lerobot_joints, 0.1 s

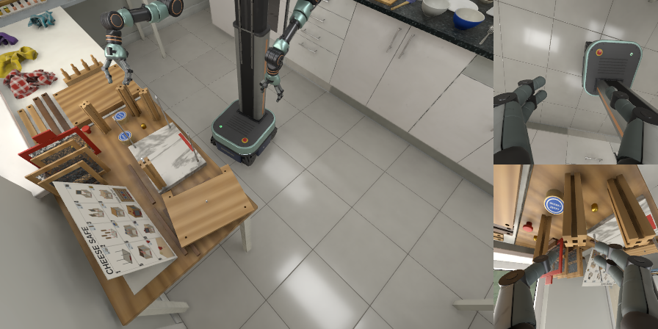R joints 19 4 87 23 -70 -119, 648 -194 1013, 57 30 -76, -47 88 0, 56, tips 0 -37 145, 12 36 147, -12 36 147. L joints -48 12 108 10 -59 94, 114 290 778, 1 -1 -100, 0 -100 1, 90, tips 0 54 145, 12 -53 147, -12 -53 147. Torso joints 880. Base. Camera 1007 793 1734, -40 -31 -86, -59 81 -2
{"right_j1.pos": 18.8, "right_j2.pos": 4.3, "right_j3.pos": 86.7, "right_j4.pos": 23.1, "right_j5.pos": -69.9, "right_j6.pos": -118.8, "right_grip.pos": 44, "right_thumb_x.pos": 0.0, "right_thumb_y.pos": -37.0, "right_thumb_z.pos": 144.9, "right_index_x.pos": 11.5, "right_index_y.pos": 36.3, "right_index_z.pos": 146.5, "right_middle_x.pos": -11.5, "right_middle_y.pos": 35.8, "right_middle_z.pos": 146.6, "left_j1.pos": -48.3, "left_j2.pos": 12.1, "left_j3.pos": 107.9, "left_j4.pos": 9.6, "left_j5.pos": -58.8, "left_j6.pos": 94.1, "left_grip.pos": 71, "left_thumb_x.pos": 0.0, "left_thumb_y.pos": 54.2, "left_thumb_z.pos": 145.3, "left_index_x.pos": 11.5, "left_index_y.pos": -53.0, "left_index_z.pos": 147.0, "left_middle_x.pos": -11.5, "left_middle_y.pos": -53.0, "left_middle_z.pos": 147.0, "t1.pos": 880.5, "forward.pos": 0.0, "left.pos": 0.0, "turn_left.pos": 0.0}

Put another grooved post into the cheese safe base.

{"right_j1.pos": 18.8, "right_j2.pos": 4.2, "right_j3.pos": 86.7, "right_j4.pos": 23.1, "right_j5.pos": -69.9, "right_j6.pos": -119.0, "right_grip.pos": 43, "right_thumb_x.pos": 0.0, "right_thumb_y.pos": -35.1, "right_thumb_z.pos": 145.4, "right_index_x.pos": 11.5, "right_index_y.pos": 34.5, "right_index_z.pos": 146.5, "right_middle_x.pos": -11.5, "right_middle_y.pos": 34.0, "right_middle_z.pos": 146.6, "left_j1.pos": -48.4, "left_j2.pos": 12.1, "left_j3.pos": 107.9, "left_j4.pos": 9.6, "left_j5.pos": -58.8, "left_j6.pos": 94.1, "left_grip.pos": 71, "left_thumb_x.pos": 0.0, "left_thumb_y.pos": 54.1, "left_thumb_z.pos": 146.1, "left_index_x.pos": 11.5, "left_index_y.pos": -53.3, "left_index_z.pos": 146.9, "left_middle_x.pos": -11.5, "left_middle_y.pos": -53.3, "left_middle_z.pos": 146.9, "t1.pos": 880.4, "forward.pos": 0.1, "left.pos": 0.0, "turn_left.pos": 0.0}
